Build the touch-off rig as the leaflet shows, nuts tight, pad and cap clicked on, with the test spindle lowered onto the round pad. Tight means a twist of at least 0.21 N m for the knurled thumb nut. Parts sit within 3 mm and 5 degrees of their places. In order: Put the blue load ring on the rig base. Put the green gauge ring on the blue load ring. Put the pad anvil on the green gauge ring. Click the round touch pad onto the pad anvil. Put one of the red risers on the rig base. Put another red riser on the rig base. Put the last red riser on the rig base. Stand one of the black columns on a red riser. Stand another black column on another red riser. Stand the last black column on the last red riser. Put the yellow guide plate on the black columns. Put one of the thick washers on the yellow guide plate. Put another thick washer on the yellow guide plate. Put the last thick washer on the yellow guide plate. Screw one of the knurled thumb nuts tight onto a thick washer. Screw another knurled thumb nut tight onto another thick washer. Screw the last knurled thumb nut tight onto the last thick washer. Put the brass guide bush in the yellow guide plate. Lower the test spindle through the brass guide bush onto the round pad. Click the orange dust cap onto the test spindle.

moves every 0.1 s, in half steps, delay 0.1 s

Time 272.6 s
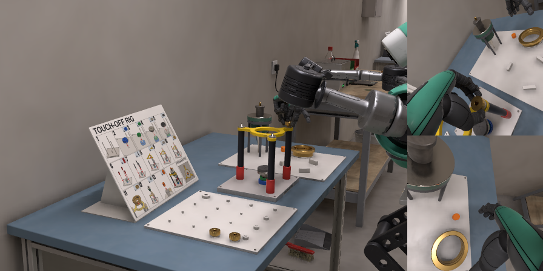C514 R600617776515595471456533584096t515475616i521619616m504620617r488620614l472615594e684563739 L576594684499600500552500414022t515474624i524436625m506437625r490460561l479460555e565549580

hold
Lr499499498l500499498
hold
hold
Lr500499499l500499499
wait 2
L500498500500512500500m500509496r500498499
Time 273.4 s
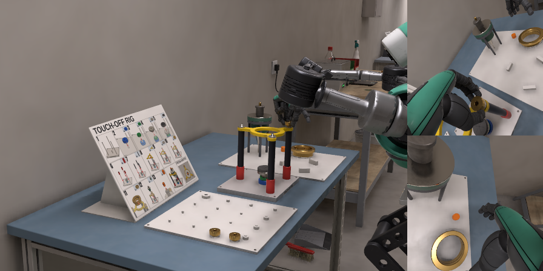C514 R600617776515594471456533584096t515475616i521619616m504620617r488620614l472615594e684563739 L576594684499600500552500414022t515474624i524437625m505438625r490459556l478458551e565549580

L500498500500526500500
L500498500500534500500
L500498500500534500500
L500498500500534500500t500477493i498513496
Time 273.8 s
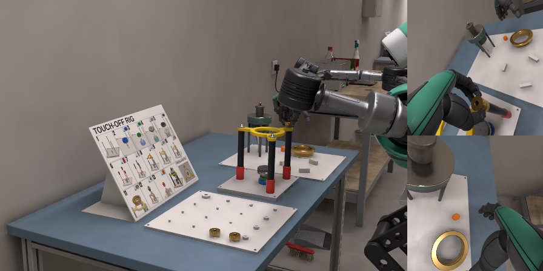C514 R600617776515595471456533584096t515475616i521619616m504620617r488620614l472615594e684563739 L576594684499600499538500408022t517474624i524437625m505438625r490457556l478458551e564551579

L503498500500532500500t498474491i498514495m500509496
L503498500503520500500t497471489i498516494m500510496
L503498500503508500500t496470489i498517494
hold
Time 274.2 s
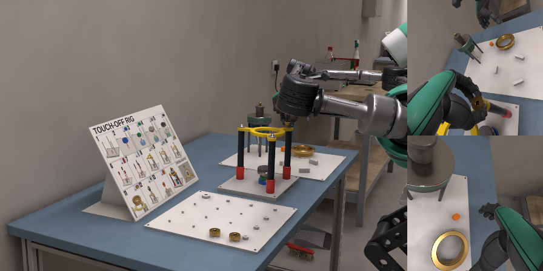C514 R600617776515594471456533584096t515475616i521619616m504620617r488620614l472615594e684563739 L576594684499600500519500402021t520474624i523436625m505439624r490457556l478458551e563554577

Lt495471489m501510495
L503500500500504500500
L503500500500512500500t494471488
L503498500499518499500e500500500
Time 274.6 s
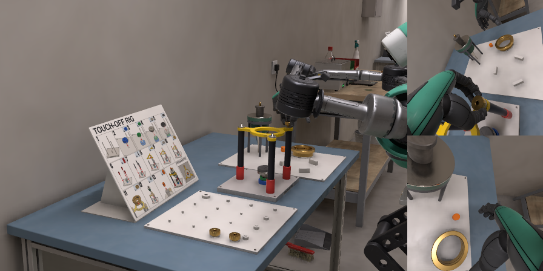C514 R600617776515595471456533584096t515475616i521619616m504620617r488620614l472615594e684563739 L576594684499600501518501402021t520473624i524436625m505439625r490457556l478458551e563555577

L503498500500514500500t493471489
hold
hold
L503500500499496499500t495478493i498513496m500507497
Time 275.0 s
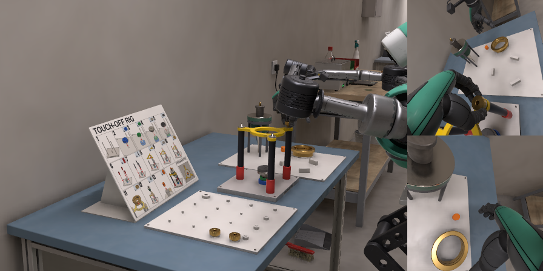C514 R600617776515594471456533584096t515475616i521619616m504620617r488620614l472615594e684563739 L576594684499600501510501401021t520473624i524436625m506439624r490457556l478458551e563555576

L503500500499490499500t497492498i499505499m500503499
L503498500500488500500t500501500i500499500m500499500
L503500500500488500500t500501500i500499500m500499500
L503500500500492500500t500501500i500498500m500498500
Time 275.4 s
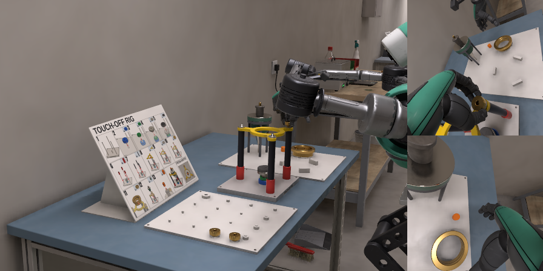C514 R600617776515594471456533584096t515475616i521619616m504620617r488620614l472615594e684563739 L576594684499600500517501401024t519476624i523435626m505438625r490457556l478458551e563554577

Lt500501500i500497500m500498500
Lt500504500i500494500m500493500r500501501l500501501
Lt498507500i500492500m501488500r500501502
Lt497505500m501491500r500502506l501502505
